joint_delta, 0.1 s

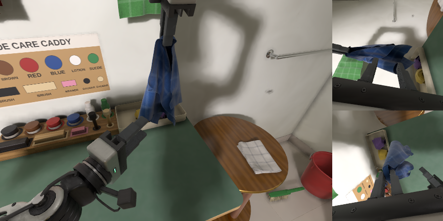R joints 129 23 -100 81 108 -87 -42, 508 -82 1181, 37 5 -93, -92 -15 -37, 13. L joints 39 45 -73 134 -35 -37 -21, 410 -4 1000, 72 -69 7, 20 11 -97, 44. Torso joints 378. Base. Head -10 37. Camera 126 -15 1265, 79 -14 -60, -17 -99 0

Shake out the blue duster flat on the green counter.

R500494502491501498498497 L503487486502480468459500 B500500500 E500500
